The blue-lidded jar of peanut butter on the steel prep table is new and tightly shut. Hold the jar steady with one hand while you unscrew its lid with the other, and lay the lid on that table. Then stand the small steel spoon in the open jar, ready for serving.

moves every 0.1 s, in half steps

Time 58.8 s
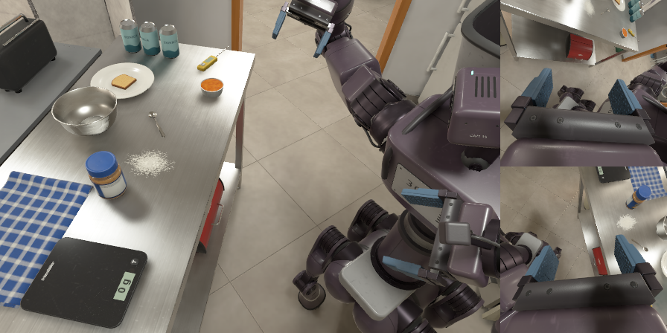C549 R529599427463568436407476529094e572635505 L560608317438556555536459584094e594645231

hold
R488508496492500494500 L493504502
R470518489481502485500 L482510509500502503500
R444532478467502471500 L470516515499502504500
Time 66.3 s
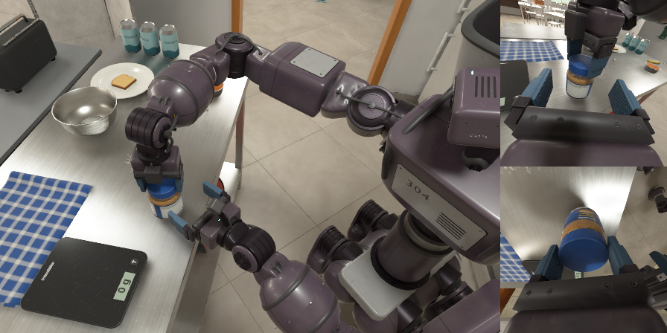C549 R455663374500600500600500500072e494621451 L473655360422500563563500578094e574680278

R501506498
hold
hold
hold
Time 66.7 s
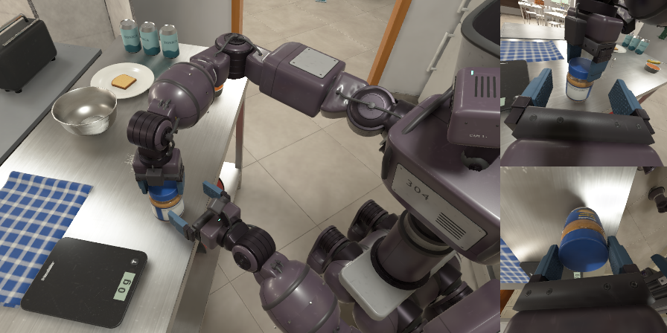C549 R455664374500600500600500500072e494621451 L473655360422500563563500578094e574680278

L491522508498500496500
L481544518495500493500e489494514
L470564527492500491500e482488522
L465570531492500491500e479484529
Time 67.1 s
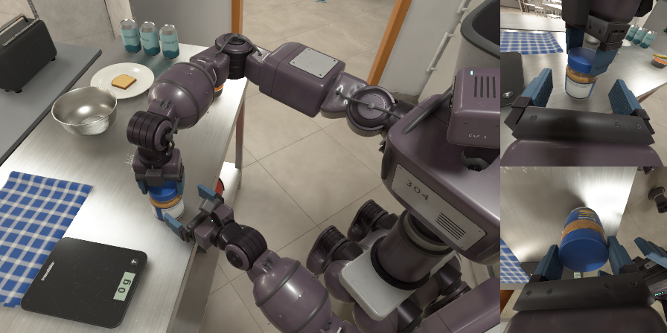C549 R455664374500600500600500500072e494621451 L468664363422506563563500578094e572679280

L461566536492500491500e474480538
L459552539493500492500e469474542
L457536537e468468543
L458524533e468462543
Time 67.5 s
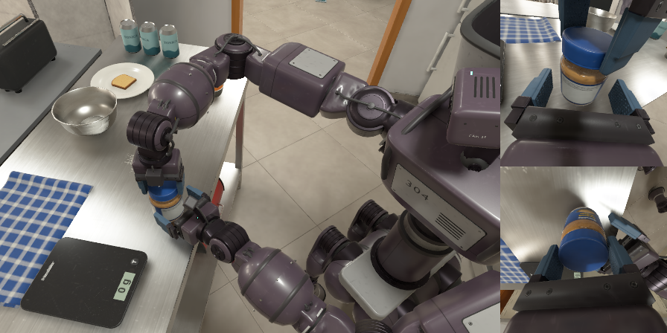C549 R455664374500600500600500500072e494621451 L460674371423512563563500578094e566674288

L463512530
L471506523
L483504515
L492502507
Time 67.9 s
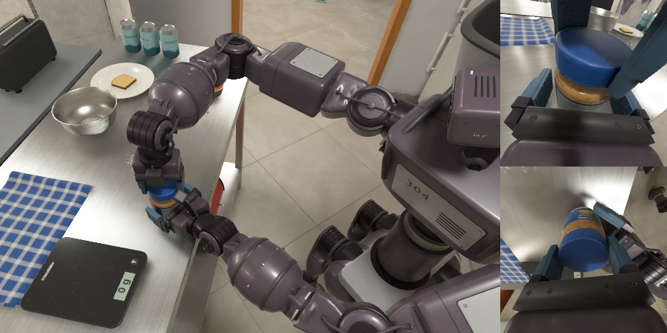C549 R455664374500600500600500500072e494621451 L454676375423512562563500578094e561667295

hold
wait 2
L500500500500500500460
L500500500500500500460
L500500500500500500460
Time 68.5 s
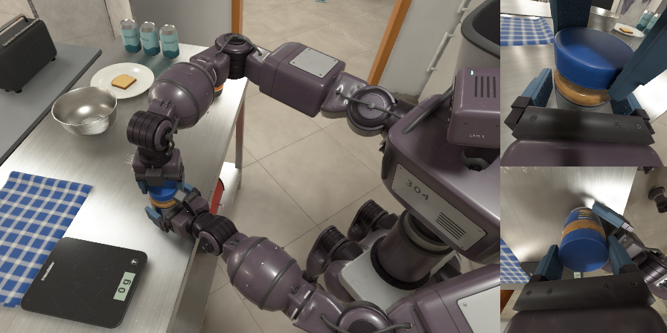C549 R455664374500600500600500500072e494621451 L454675375423512562563500578092e561666296

L503500500500500500460
L503500500500500500460
L502498501500500500490
R500496500500498500500 L502498501500500500490
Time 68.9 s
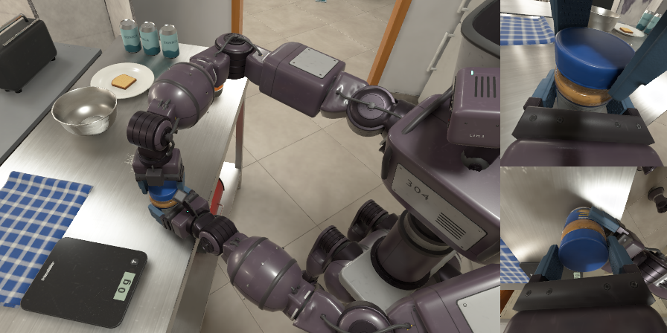C549 R455664374500600500600500500072e494621451 L454676375423512562563500578076e561667296

R500496500500478500500 L502498501500500500490
R500496500499454502500
R502498501500420500500
R503496500499394502500
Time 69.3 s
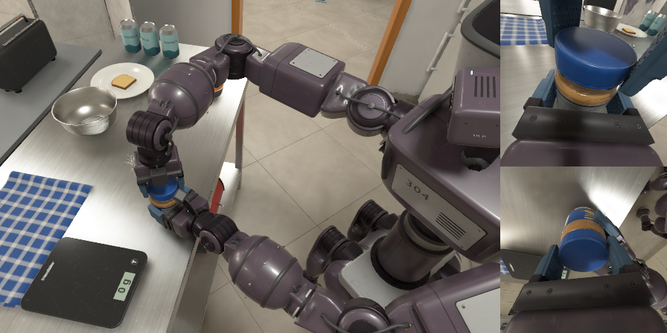C549 R455664374500600500593500536072e494622451 L454676375421512561561500579076e562669297

R503496500499382502500 L504498501
R501496498499382502500
R500496500499386502500
R500496500499386502500
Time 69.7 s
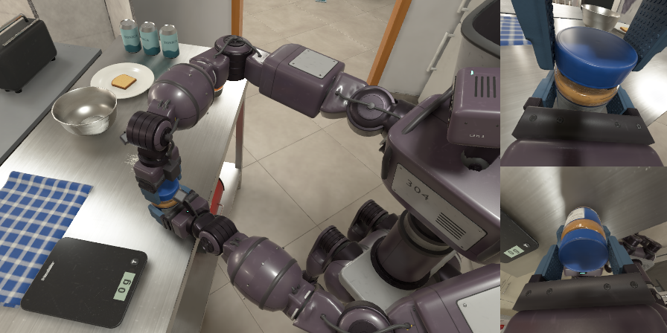C549 R455664374500600501538499593072e494622450 L454676375423512562563501578076e561667296

R500496500497386500500e500496500
R500496500497386500500
R500496500497386500500
R500498500497386500500
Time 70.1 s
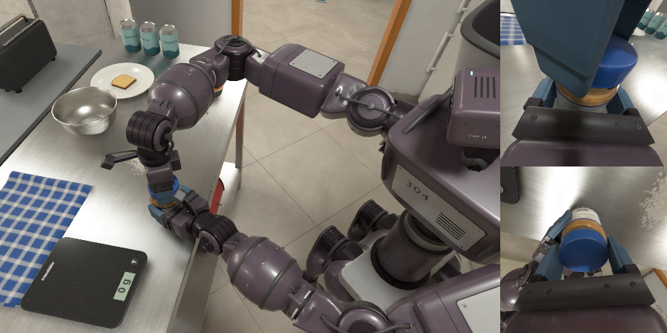C549 R455664374500600500460500591072e494622450 L454676375423513562563500578076e561667296

R503498500497386500500
R501498498499386502500
R501498498499384502500
R500498500497386500500e502496501
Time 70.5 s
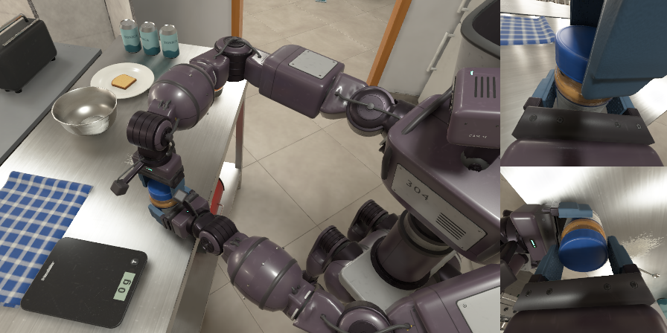C549 R455664374500600501406500534072e494623450 L454676375423512562563500578076e561667296

R500498500497386500500
R502498501498386499500
R500500500500386500500
R500500500500386500500
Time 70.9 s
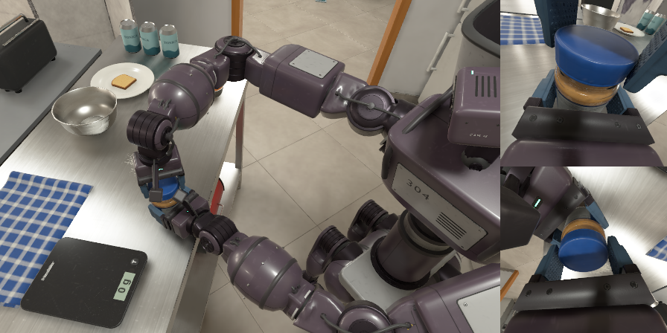C549 R455664374500600500410500457072e494623451 L454676375423513562563500578076e561666296

R500500500500386500500
R500500500500386500500
R500500500500386500500
R500500500500384500500e500496500
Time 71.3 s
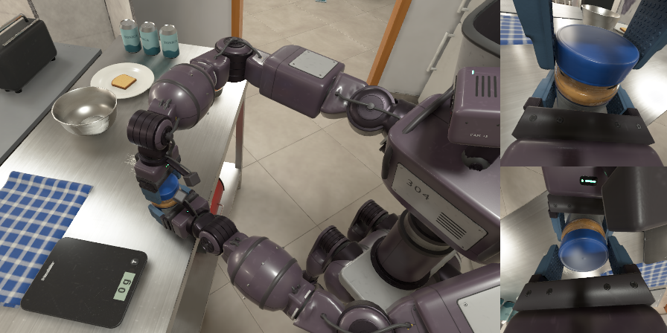C549 R455664374500600500468500405072e494624451 L454676375423512562562499578076e561667296

R500500500500384500500
R500500500500386500500
R500500500500386500500
R500502500500390500500
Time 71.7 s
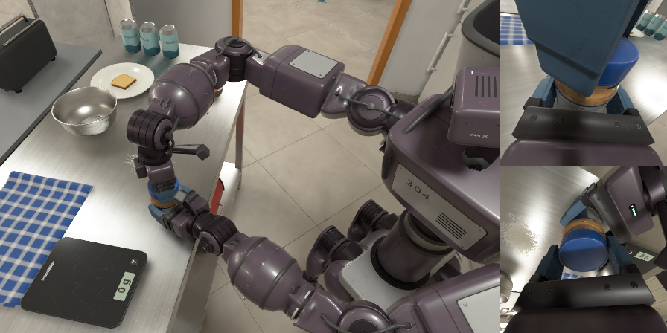C549 R455664374500600500546500411072e494623451 L454676375423512562563500578076e561667296

R500502500500408500500
R500500500499432502500
R500494500500462500500
R500488500
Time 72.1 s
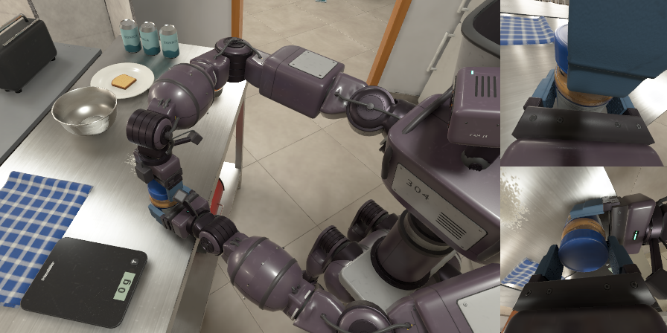C549 R455663374500600500577500436072e494624451 L454676375423512562563500578076e561667296

R500484500
R502484501
R502488501
hold
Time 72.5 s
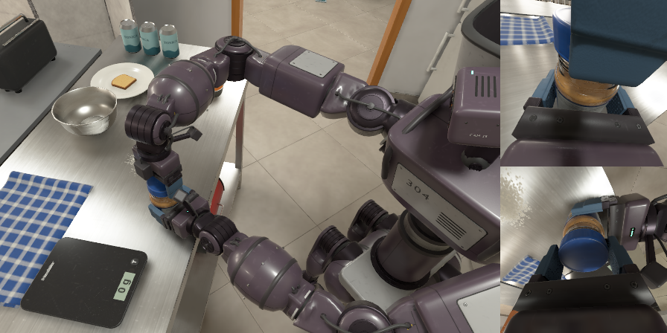C549 R455660374501600500578500437072e494623450 L454676375423512562563500578076e561667296

R500500500
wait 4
L500496500
hold
hold
R502476504499502502500
R505456517499506502500
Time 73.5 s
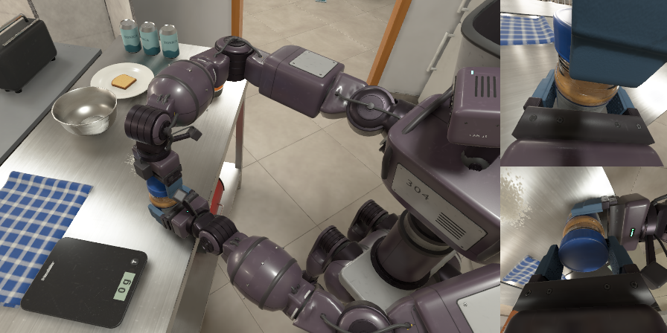C549 R455660374500600500577500437072e494622451 L454676375423512562563500578076e561666296

R516458557500522500500
R526484595501536498500
R533520616501544493500 L502498501
R535548610498546486500
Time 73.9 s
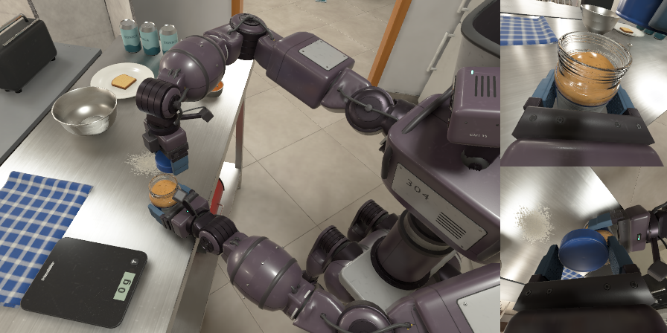C549 R460656390501600499562499422072e504611464 L454675375423512562563500578076e561666296

R532576598500556487500
R524588588502566494500 L500498500
R516594572505572504500
R512588556505568509500 L501496498
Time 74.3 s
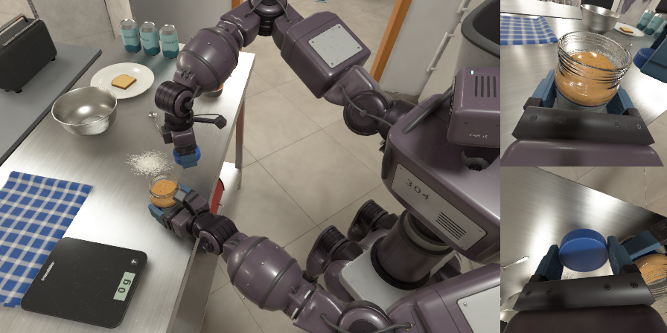C549 R465672408505600498523497403072e516599472 L454675375423512562563500578076e561666296

R506574533505548509500
R502556517503524505500
R499540504500508503500
R500532500
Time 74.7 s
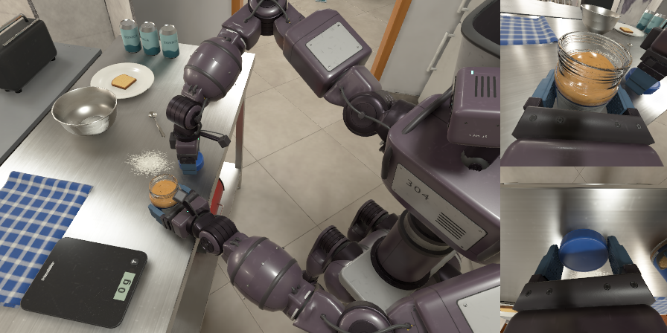C549 R465685413500600500500500400072e515600472 L454676375423512562563500578076e561667296

R502520501
hold
R500500500
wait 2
R501504498500500500518
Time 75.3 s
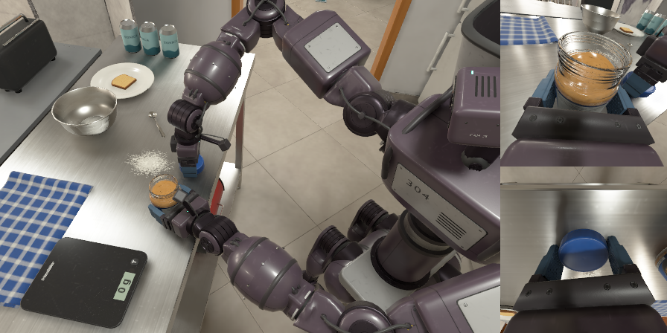C549 R465687413500600500500500400072e515602472 L454676375423512562563500578076e561667296

hold
hold
hold
hold
hold
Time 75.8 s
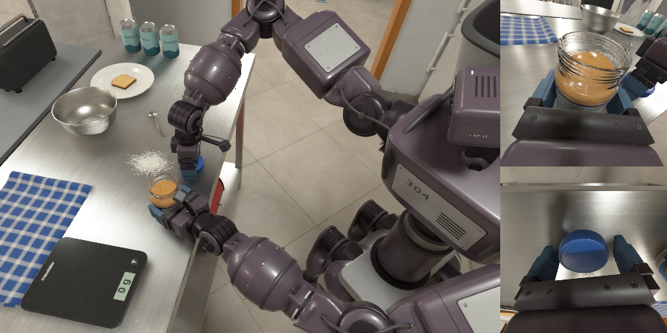C549 R466688413500600500500500400090e515602472 L454676375423512562563500578076e561667296

R500488500
R500466500
R500438500500508503500
R500420500501524506500
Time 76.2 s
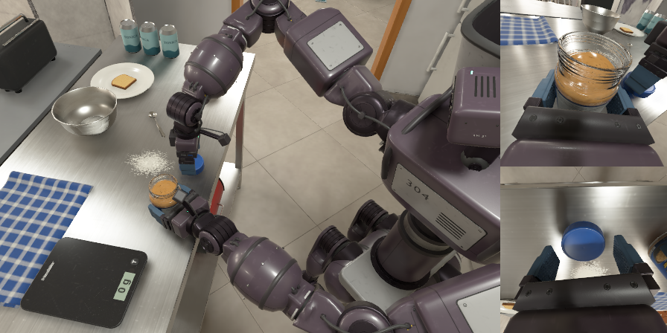C549 R465680413499600500496500400090e517598472 L454675375423512562563500578076e561667296

R498422493502548510500
R491438482503572513500
R486452466500586513500
R483458448495592509500
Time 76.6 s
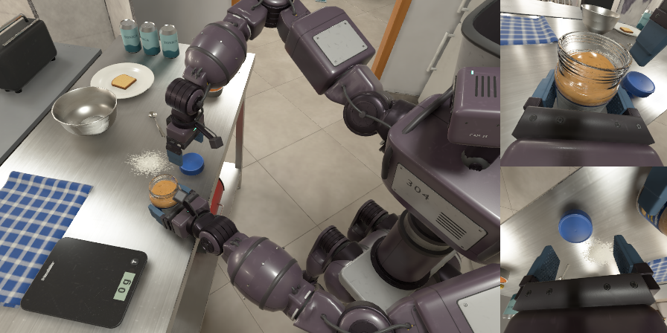C549 R463667408491600503448498415090e518594472 L454676375423512562563500578076e561667296

R481458428489594504500
R479460408484594497500e439578471
R477464394482590491500e428588450
R473466383483584486500e421586432
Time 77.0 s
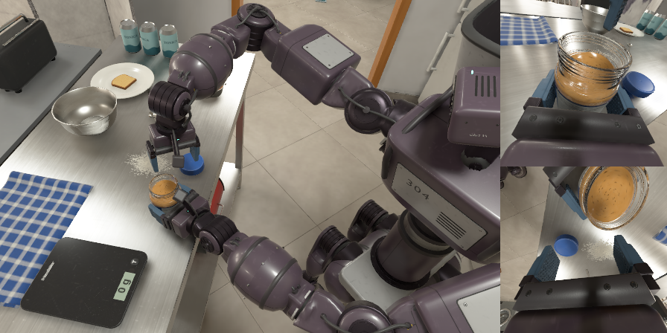C549 R459659389495600497407494463090e507609466 L454676375423512562563500578076e561667296

R476482393484572485500
R482504414487556487500 L500496500
R490526446491536492500
R496536476495518496500
